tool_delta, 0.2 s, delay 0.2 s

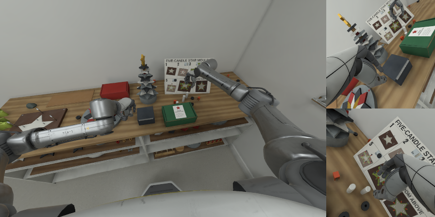R 212 552 714, 0 100 0, -52 0 85, 45, tips 14 20 134, 25 82 135, 7 82 135, -11 83 131. L -183 521 401, 5 99 13, -33 14 -94, 5, tips 16 -36 134, 17 -66 136, 7 -47 81, -11 -43 71. Base. Head -6 50. Camera 697, 0 77 64, 100 0 0

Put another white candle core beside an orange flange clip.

R502496569500500500496t500503500i500498500m500498500r500498500 L500500500500500500499t500500500i500500500m500500500r500500500 B500500500 E500500
